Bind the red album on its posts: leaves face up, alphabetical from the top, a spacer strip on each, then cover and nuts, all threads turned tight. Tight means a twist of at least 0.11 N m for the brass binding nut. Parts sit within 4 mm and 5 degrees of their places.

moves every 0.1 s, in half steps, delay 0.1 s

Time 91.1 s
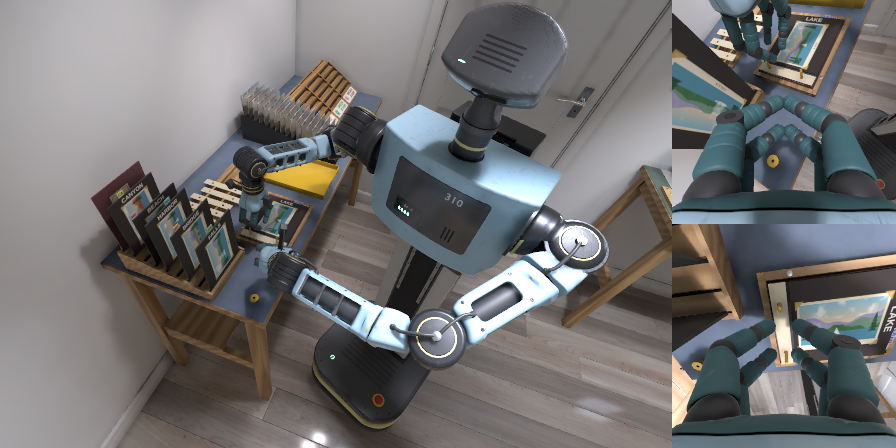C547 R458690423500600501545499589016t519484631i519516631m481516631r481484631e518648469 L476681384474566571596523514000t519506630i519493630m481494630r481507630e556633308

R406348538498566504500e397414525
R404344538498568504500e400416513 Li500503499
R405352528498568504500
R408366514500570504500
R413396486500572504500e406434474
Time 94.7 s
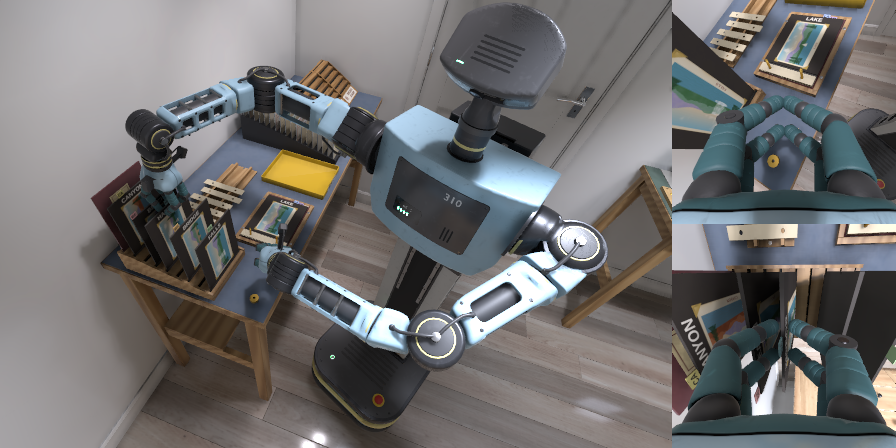C547 R411659400490599504594511468009t519487631i519512631m481512631r481488631e467604455 L476681384474566571596523514000t519506630i519492630m481494630r481507630e557633307

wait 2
R504498500
Li500504498
Rt500504500i500496500m500495500r500505500
hold
Rt500504500i500495500r500505500 Li500504499
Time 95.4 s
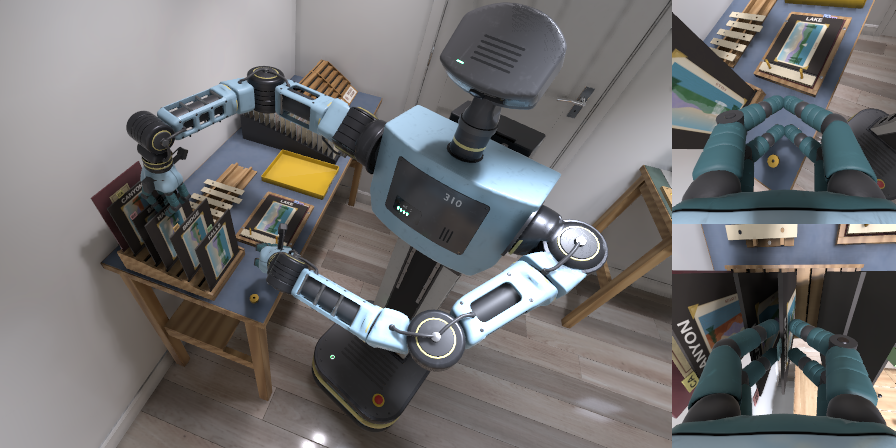C547 R411659400490599504594511468005t519490631i519511631m481510631r481490631e467604455 L476681384474566571596523514000t519506630i519493630m481494630r481507630e557633307

Rt500504500i500495500m500495500r500505500
Rt500500501i500495500m500500499r500501500
Rt500510495i500484492m500483491r500517491
Rt500521487i500469478m500468478r500533477
Rt500529479i500460465m500459466r500542463
R502492500498500500500t500527481r500541465
R502484500498500496500i500462467m500462468
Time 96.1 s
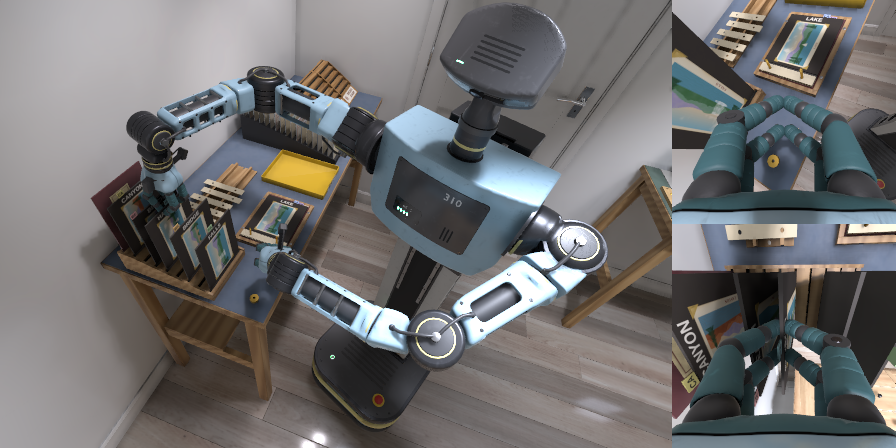C547 R411659400490599504594511468000t519493630i519506630m481506630r481493631e467604455 L476681384474566571596523514000t519506630i519493631m481494630r481507630e557633307

R503466506495500490500
R504444518489500483500 Li500503498
R516436552477500484500
R531440599465500491500
R553458649452500502500e601644579
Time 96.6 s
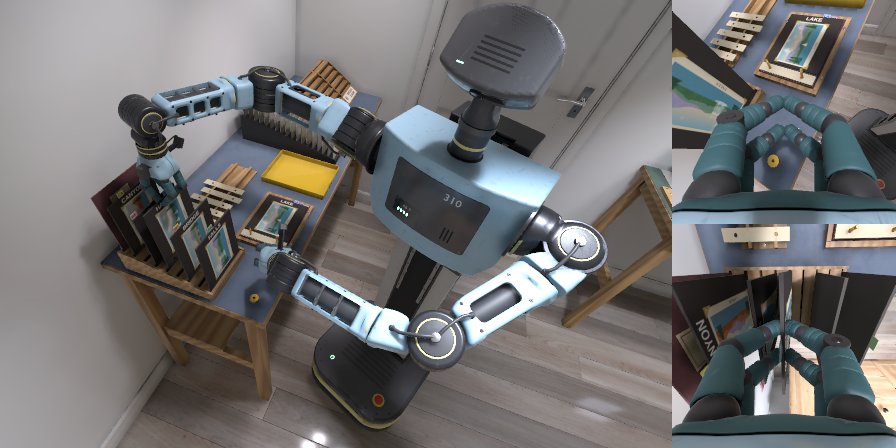C547 R411651403498600497595501468000t519493630i519506630m481506630r481493631e468605457 L476681384474566571596523514000t519506630i519493630m481494630r481507630e557633307

R570478689443500511500e639646583
R580492712438502517500e660618572
R583496722438504521500e658580556
R584502710440508519500e635550538
R584510688443512511500e608524526
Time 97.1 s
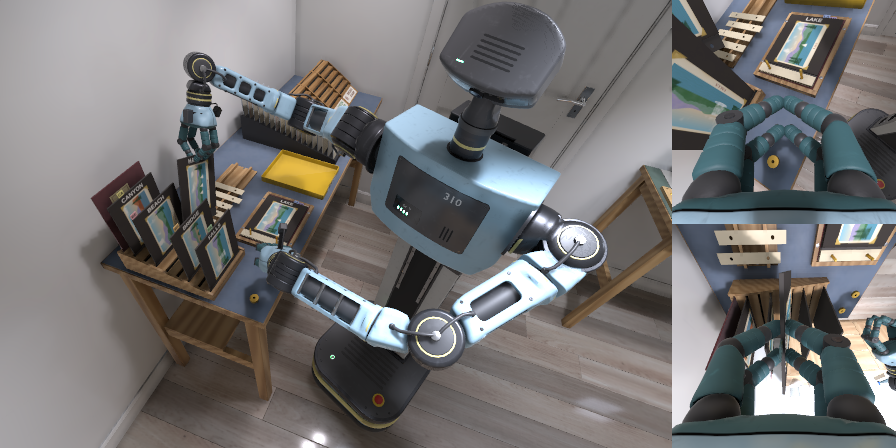C547 R424646440491589456595494469000t519493629i519506630m481506630r481493631e496632473 L476681384474566571596523514000t519506630i519492630m481494630r481507630e557633307

R584526642444518495500e579518513
R583542588448526477500e564520504
R583558541451532460500e566518502
R583566513452534450500e566520498
R586568500453536444500e565526490
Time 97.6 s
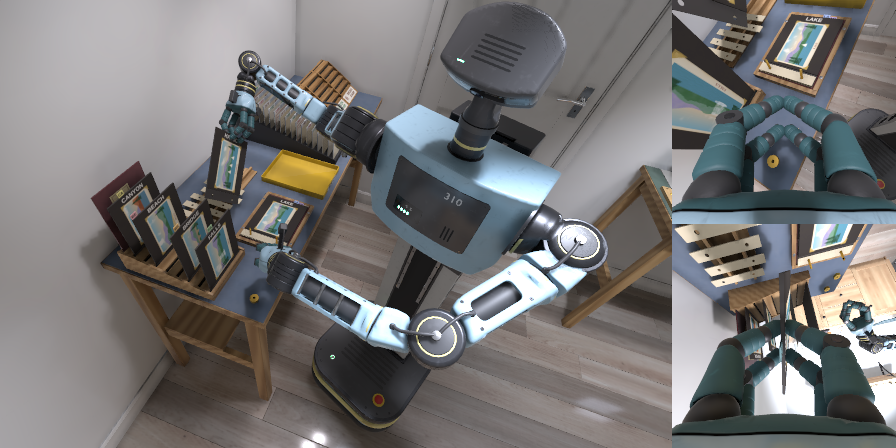C547 R441652467485565426588474460000t519493629i519506630m481506630r481493631e515638476 L476681384474566571596523514000t519506630i519492630m481494630r481507630e557633307

R587570496453536442500e562534479
R585570493453536442500
R585572491453534442500e562526477
R585572491453534442500e566516480
R585572491453534442500
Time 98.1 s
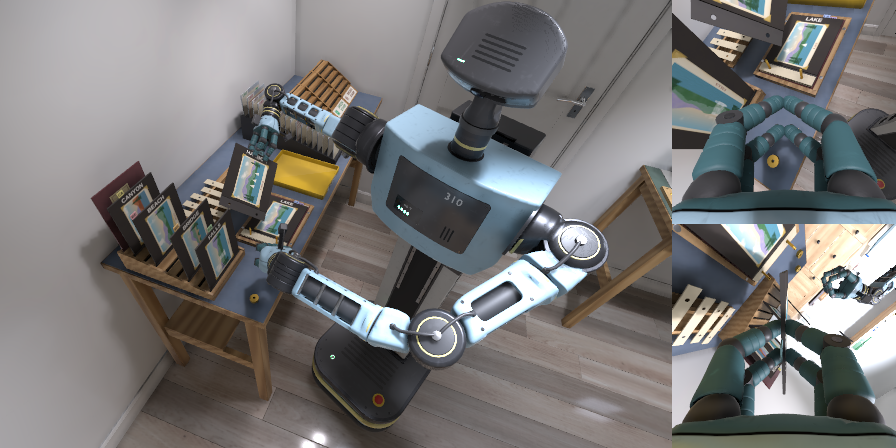C547 R459667465485541410555428458000t519493629i519506630m481506630r481493631e530645471 L476681384474566571596523514000t519506630i519492630m481494630r481507630e557633308

R585570491453536442500
R585570491455534444500
R575568491458530448500
R561562493467524459500
R541550496478516472500
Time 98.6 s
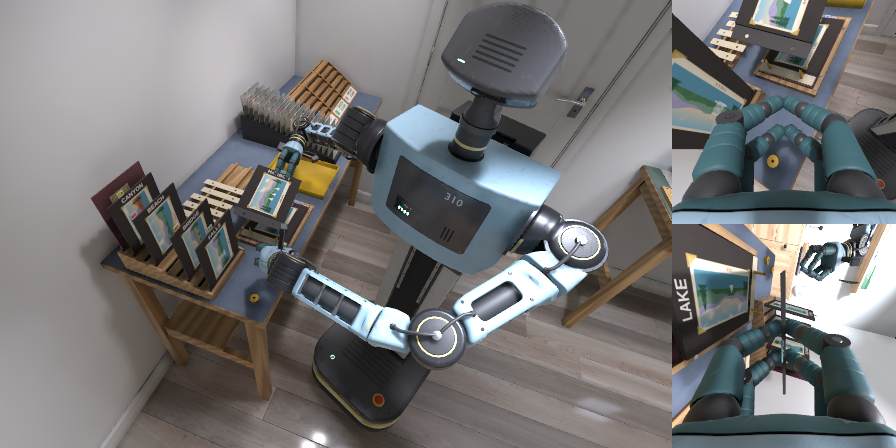C547 R476682463473517405510403480000t519493629i519506630m481506630r481493631e543649465 L476681384474566571596523514000t519506630i519492630m481494630r481507630e557633308

R522534498
R510520497t500525483i500462466r500540464
hold
R502502498500500500500 Li500504499
hold
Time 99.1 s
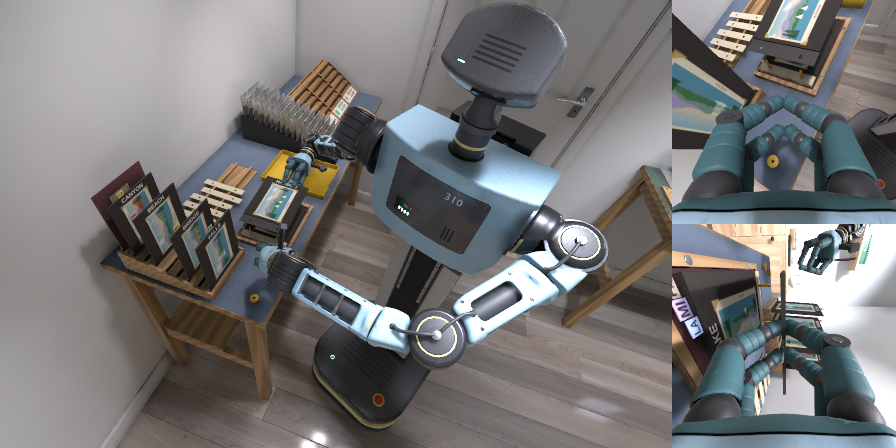C547 R481689463468512406496401489000t519493629i519506630m481506630r481494630e545650463 L476681384474566571596523514000t519506630i519492630m481494630r481507630e556633308

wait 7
R500500498
hold
hold
R502498500
hold
hold
R502504496502500500500
R503512494506502499500
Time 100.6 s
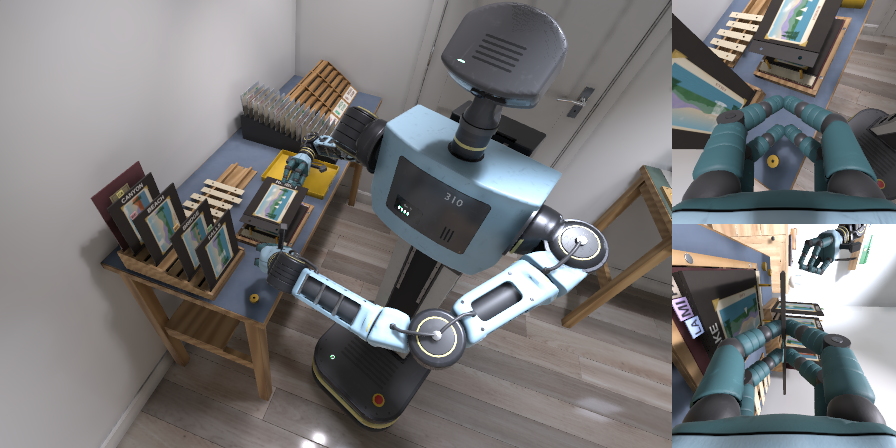C547 R481689463468512406496401489000t519493629i519506630m481506630r481494630e544650463 L476681384474566571596523514000t519506630i519493631m481494630r481507630e556633308

R503514492506502499500
R503514494506502499500 Li500503498
R502512496
R502512498502500498500
R502514498
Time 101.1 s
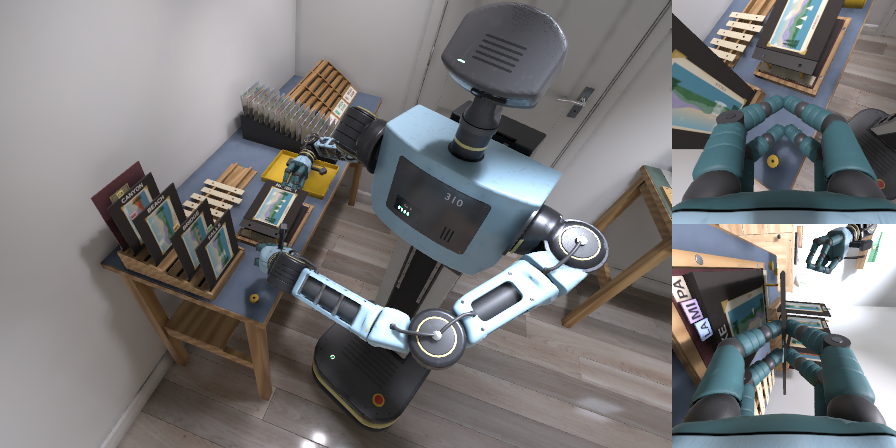C547 R481692462467516407495401485000t519493629i519506630m481506630r481494630e545651462 L476681384474566571596523514000t519506630i519493630m481494630r481507630e556633308

R502514498
R502514498
R502510500
hold
hold
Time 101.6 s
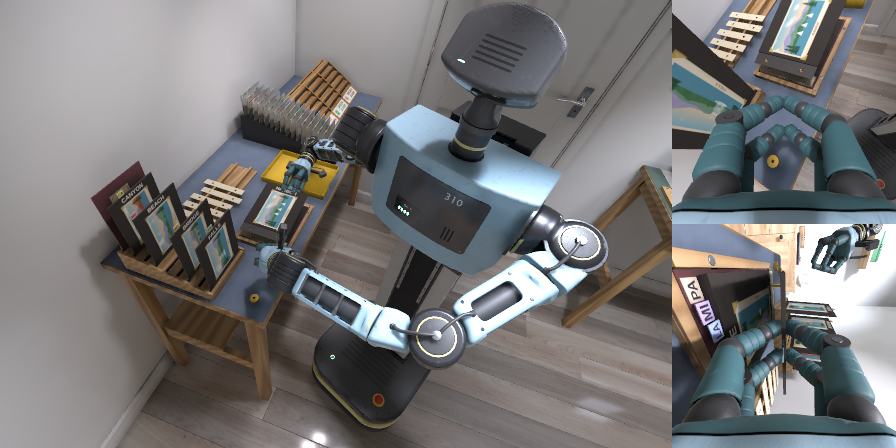C547 R481695462468516407494401485000t519493629i519506630m481506630r481494630e544651462 L476681384474566571596523514000t519506630i519492630m481494630r481507630e556633308

hold
R502498498
Rt500525484i500461465
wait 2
R502502500506500499500t500520489i500466473m500467477r500535473
R502504498512500497500t500515493i500473481m500474484r500529481
R502510498523500494500t500509497i500480488m500482491r500521488e520494496
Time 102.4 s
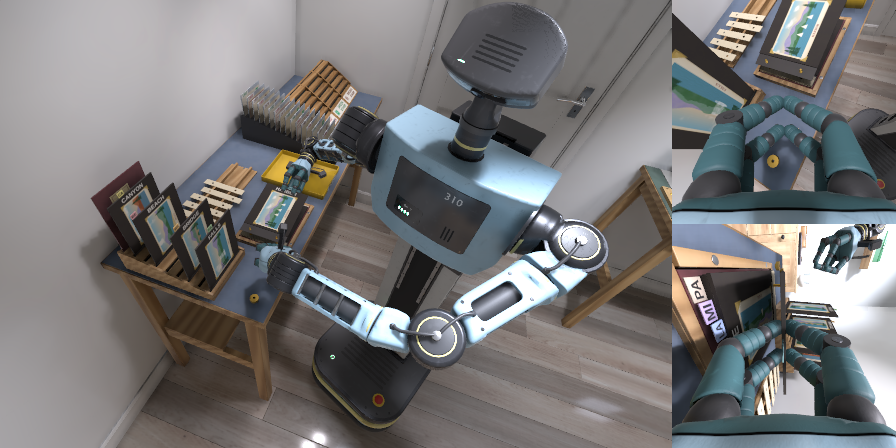C547 R480696462468518407494402483000t519493629i519506630m481507630r481493630e544651462 L476681384474566571596523514000t519506630i519492630m481494630r481507630e556633308

R502514496531500491500t500506498i500485492m500487494r500516492
R500516496537500489500t500504499i500489494m500490496r500512494
R500518496541498488500t500503499i500491495m500492497r500510495
R500520496541498486500t500502499i500493496m500495498r500509496
R500520496539500487500i500495497m500496498r500508496 Li500504499
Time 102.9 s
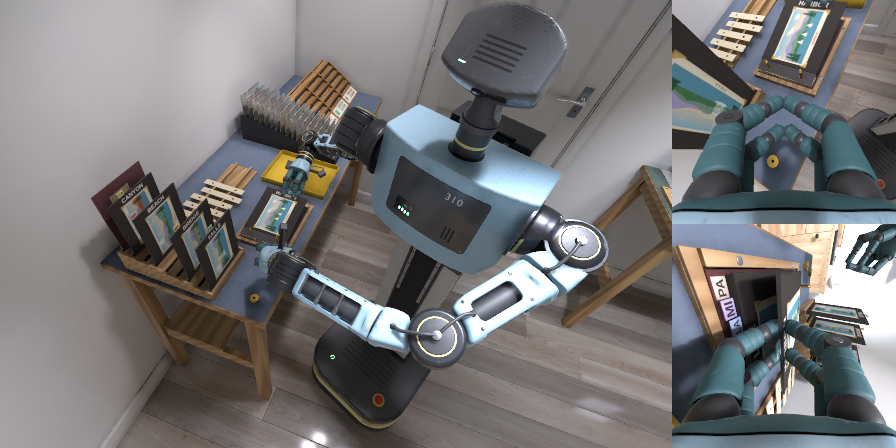C547 R480700461471543414487410460000t519491631i519507630m481507631r481492631e550648462 L476681384474566571596523514000t519506630i519492630m481494630r481507630e556633308

R500516498531500491500t500502499i500496498m500498499r500508496e520492496
R500510498523500494500i500497499r500508497e513500491
R500504498514500495500i500498499m500499500r500507497e505504492
hold
Rr500507497
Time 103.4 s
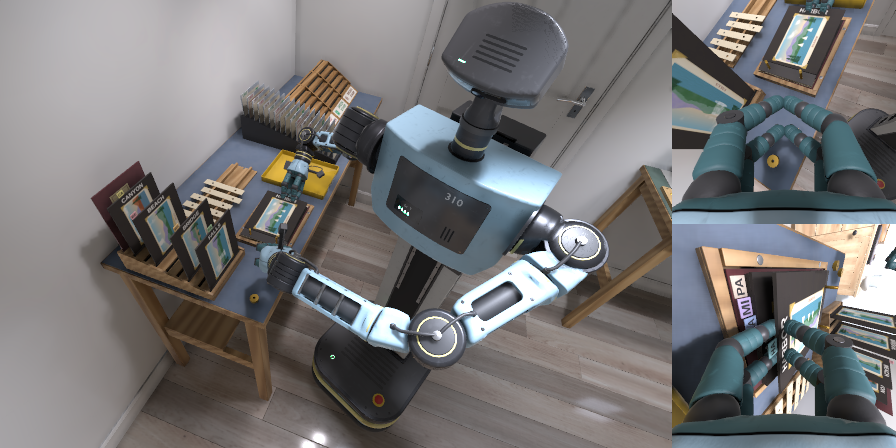C547 R480703461474560424481420443002t519489631i519507630m481507630r481490632e554646461 L476681384474566571596523514000t519506630i519493630m481494630r481507630e556633308

R502500498t500503499i500498500
hold
Ri500499500m500499500
Rr500506497
hold
R502498502502500500500t500501500i500499500r500503499
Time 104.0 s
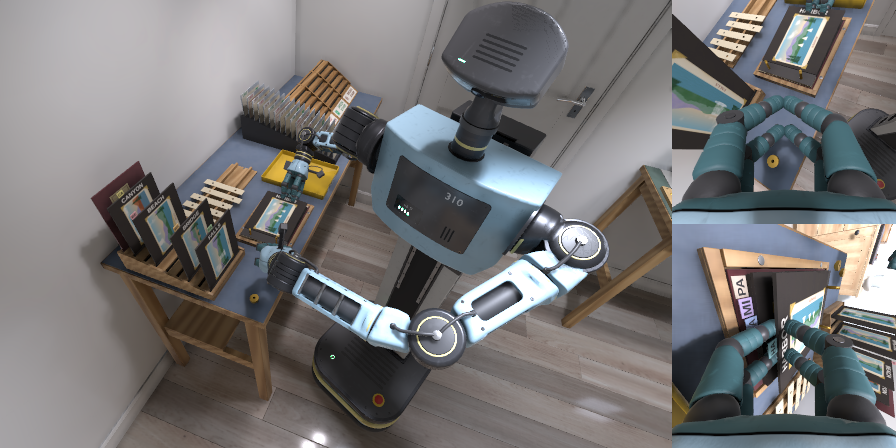C547 R480703461474560424481420443002t519489631i519508630m481507630r481490632e554647461 L476681384474566571596523514000t519506630i519493630m481494630r481507630e556633308

R503496506506500499500t500501500i500500501m500499500r500501500e500502498
R507490517512498497500t500498500i500502500m500502500r500498500e502502498
R508486529520494496500t500496500i500504500m500505500r500496500e502496502
R502480542530482501500t500490499i500511500m500512500r500489499e492484519
R491476551538464507500t500490499i500512500m500512500r500489498e473486528
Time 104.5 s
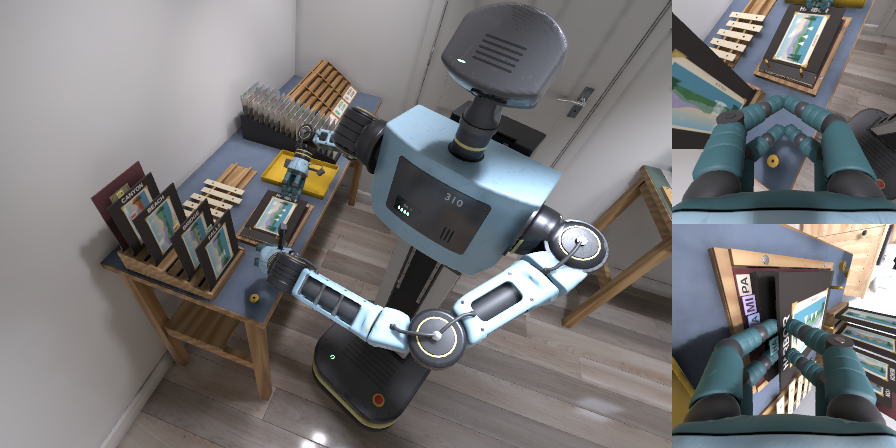C547 R481702464476565428480424438007t519487632i519510631m481509630r481487632e555647461 L476681384474566571596523514000t519506630i519493630m481494630r481507630e556633308

R477474554541446516500t500494500i500509501r500492499e455490534
R465474555542432522500t500498500r500498500e444484541
R454474546542422526500e440476547
R443472533540416530500i500501500m500500501r500501500e438472545
R434474514537412531500e437480537
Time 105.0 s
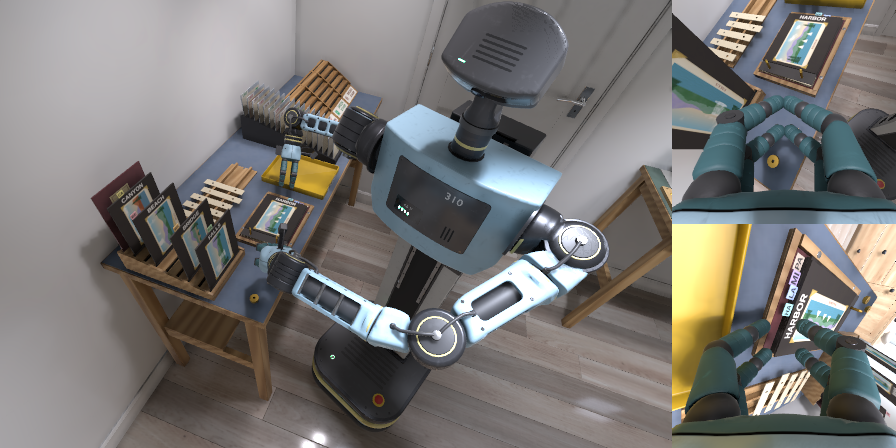C547 R476698475493582444517445418026t519478631i519520631m481521630r481478631e546643468 L476681384474566571596523514000t519506630i519493630m481494630r481507630e556633308

R428474502535410531500e434494522
R422474493533410531500e434496518
R420474491531410531500
R421478489529408531500e437494512
R424484491526406528500e435498506
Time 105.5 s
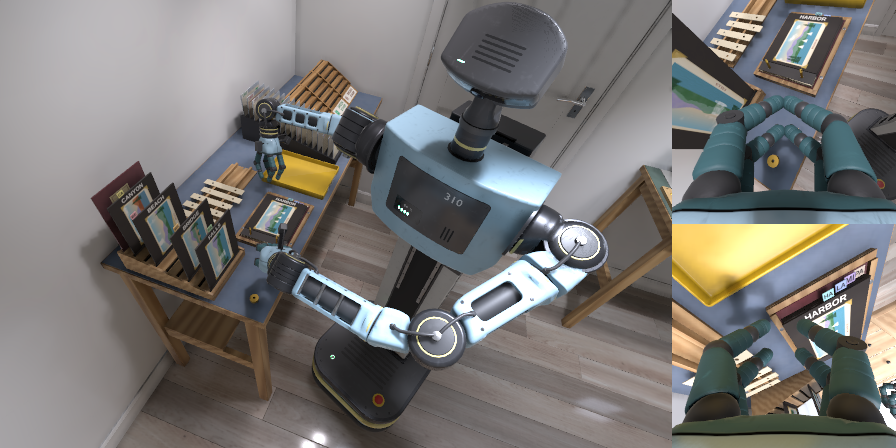C547 R460693477503594466577476440026t519479631i519521631m481521631r481479631e533640474 L476681384474566571596523514000t519506630i519493630m481494630r481507630e557633308

R428492494520402524500e433492506
R430500496516400520500
R432506498513398517500e428488502 Lm500504499
R434508498511398515500e428492496
R434508500511398513500e430490494 Li500503498
